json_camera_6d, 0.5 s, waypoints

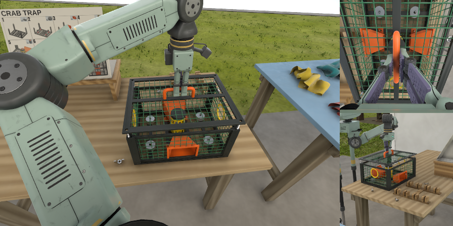R 33 -79 548, 1 71 70, 10 70 -71, 11. Base. Head -24 44. Camera 551, 0 -72 -69
{"arm": {"position": [0.033, -0.079, 0.548], "rotation": [0.995, -0.075, 0.064, 0.098, 0.698, -0.710], "gripper": 0.011}, "base": [0.000, 0.000, 0.000], "head": [-0.420, 0.766]}

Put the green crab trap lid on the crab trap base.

{"arm": {"position": [0.033, -0.071, 0.555], "rotation": [0.995, -0.074, 0.065, 0.098, 0.698, -0.709], "gripper": 0.000}, "base": [0.000, 0.000, 0.000], "head": [-0.422, 0.766]}
